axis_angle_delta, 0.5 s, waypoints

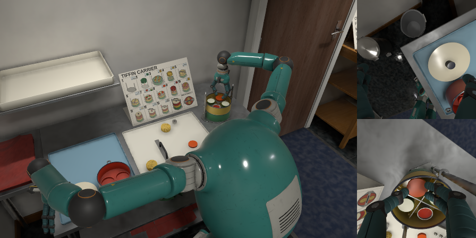R 479 -409 918, -1 1 -100, -95 -31 0, 31, tips 0 -24 145, 12 24 147, -12 24 147. L 371 588 910, 1 -1 -100, 71 -70 1, 126, tips 0 96 131, 12 -95 133, -12 -95 133. Base. Camera -367 611 1844, 59 -49 -65, -65 -76 -1

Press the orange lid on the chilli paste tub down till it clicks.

right position: 0.0 0.0 0.0; gripper: 2.0; thumb: 0.0 0.4 0.0; index: 0.0 -0.4 0.0; middle: 0.0 -0.4 0.0
left thumb: 0.0 -0.1 0.1; index: 0.0 0.0 0.0; middle: 0.0 0.0 0.0
base: 0.0 0.0 0.0
